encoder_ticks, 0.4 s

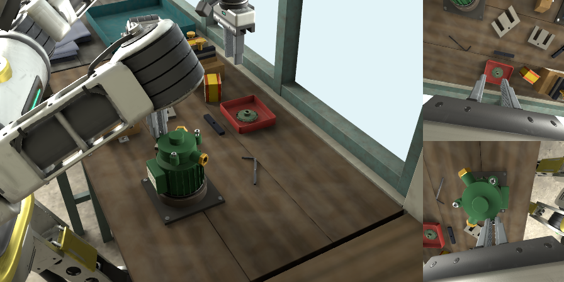R joints 114 -12 -102 93 -66 73 156, 289 137 156, 0 0 -100, -84 -54 0, 9. L joints 123 53 -119 88 109 -89 49, 476 322 216, 0 0 -100, -32 95 0, 34. Torso joints 373. Base. Camera 326 -605 679, 8 79 -60, 99 -12 -3
3348,1910,887,3103,1296,2877,3827,9,3447,2654,693,3054,3288,1037,2605,34,373,0,0,2048

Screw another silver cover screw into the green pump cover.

3381,1903,864,3103,1331,2848,4011,0,3448,2654,693,3053,3289,1036,2604,34,373,0,0,2048
